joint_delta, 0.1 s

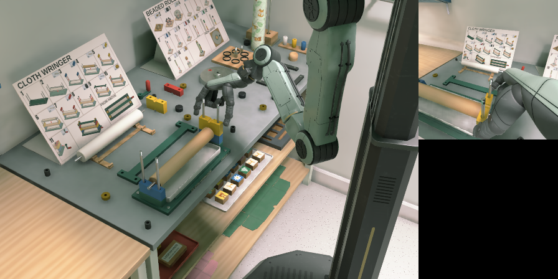R joints 56 -9 124 43 -94 -13, 408 -164 134, 16 48 -86, 94 -35 -1, 65, tips 19 -1 148, 19 114 149, 8 52 88, -13 49 78. Torso joints 707. Base. Camera 112 1189 1119, 17 -77 -62, -98 -22 0

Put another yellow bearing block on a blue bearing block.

R499528554507440556501t500500500i500500500m500500501r500499501 B500500500
